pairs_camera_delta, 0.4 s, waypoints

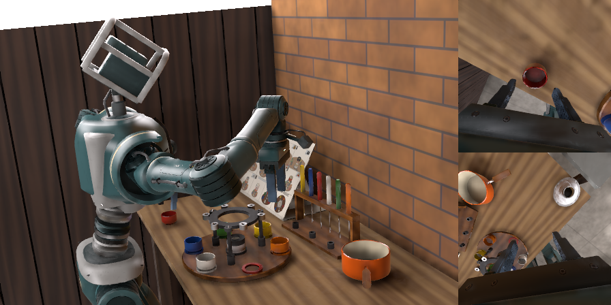R 118 96 1391, 8 96 26, -34 27 -90, 71. L -230 191 2098, -2 98 18, 65 15 -74, 74. Base. Camera 803, -8 -96 -27

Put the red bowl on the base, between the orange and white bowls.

R: position x=+0 y=+0 z=+0 | L: position x=+5 y=+39 z=+13 rotation rx=+0.5 ry=-0.1 rz=+0.3 | base forward=+0 left=+0 turn_left=+0.0
